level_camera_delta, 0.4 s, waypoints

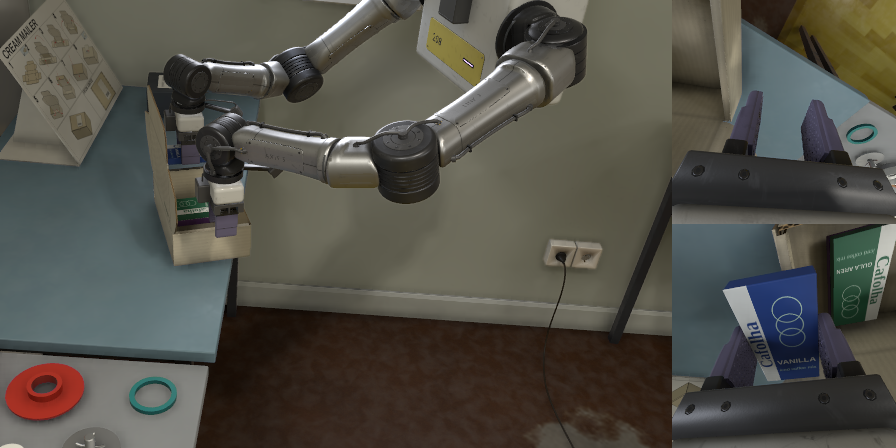R -238 851 1471, 0 100 0, 30 0 -96, 59. L -129 825 1176, 0 100 0, 34 0 -94, 40. Base. Camera 965, 5 57 82, 100 -10 0

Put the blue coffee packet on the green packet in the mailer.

R524508422500494500499 L500499499500500500500 B500500500
